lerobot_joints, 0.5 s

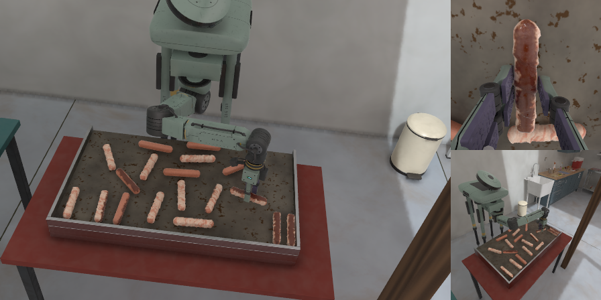R joints 20 110 -81 93 111 -98 4, 672 257 62, 0 0 -100, 95 -31 0, 28. Torso joints 569. Base. Camera 1789 153 1284, -74 0 -68, -8 99 9
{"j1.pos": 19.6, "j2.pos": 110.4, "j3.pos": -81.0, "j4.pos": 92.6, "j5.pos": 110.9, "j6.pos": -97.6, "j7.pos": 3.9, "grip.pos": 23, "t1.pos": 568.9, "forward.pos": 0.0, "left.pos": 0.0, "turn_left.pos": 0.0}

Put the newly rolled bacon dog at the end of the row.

{"j1.pos": 16.4, "j2.pos": 112.7, "j3.pos": -83.2, "j4.pos": 85.7, "j5.pos": 112.4, "j6.pos": -98.1, "j7.pos": 20.6, "grip.pos": 21, "t1.pos": 568.8, "forward.pos": -0.1, "left.pos": -0.1, "turn_left.pos": 0.0}
